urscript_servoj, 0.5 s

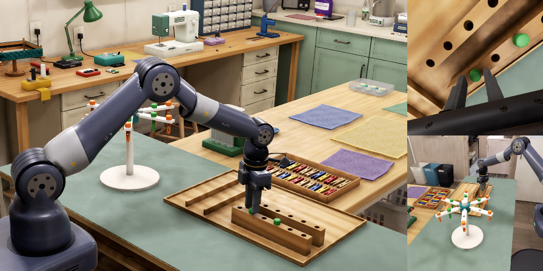R joints 25 58 57 0 65 0, 591 -248 80, 0 1 -100, -43 -90 -1, 30. Torso joints 581. Base. Camera -689 -1161 869, 71 61 -35, 66 -75 4
servoj([0.4397, 1.0168, 0.9897, 0.0084, 1.1384, -0.0018])
rq_move(185)
set_torso([0.581])
set_base([0.000, 0.000, 0.0000])

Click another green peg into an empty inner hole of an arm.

servoj([0.4396, 1.0287, 0.9951, 0.0084, 1.1205, -0.0018])
set_base([0.000, 0.000, 0.0001])
